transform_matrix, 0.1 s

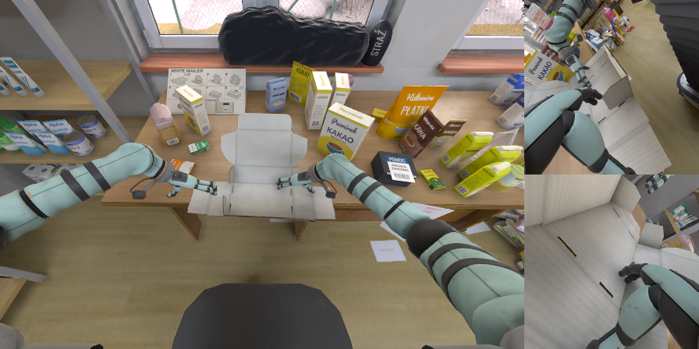R 515 -126 761, 14 -1 -99, 13 99 1, 81, tips 15 -26 94, 18 105 93, 2 104 93. L 434 226 851, 0 4 -100, -11 99 4, 81, tips 13 31 89, 18 -110 90, 4 -111 91. Base. Head 0 48. Camera 111 2 1397, 60 0 -80, 0 -100 0
right matrix: -0.982 0.131 0.136 0.515 0.131 0.991 -0.013 -0.126 -0.137 0.005 -0.991 0.761; gripper: 0.081; thumb: 0.015 -0.026 0.094; index: 0.018 0.105 0.093; middle: 0.002 0.104 0.093
left matrix: -0.994 -0.108 0.004 0.434 -0.108 0.993 0.040 0.226 -0.008 0.039 -0.999 0.851; gripper: 0.081; thumb: 0.013 0.031 0.089; index: 0.018 -0.110 0.090; middle: 0.004 -0.111 0.091
base: 0.000 0.000 0.000
head: 0.002 0.839

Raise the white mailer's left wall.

right matrix: -0.984 0.125 0.130 0.516 0.122 0.992 -0.032 -0.128 -0.133 -0.015 -0.991 0.747; thumb: 0.013 -0.013 0.101; index: 0.017 0.094 0.099; middle: 0.003 0.102 0.096
left matrix: -0.973 -0.228 0.023 0.418 -0.229 0.971 -0.064 0.270 -0.008 -0.068 -0.998 0.834; gripper: 0.080; index: 0.018 -0.110 0.089
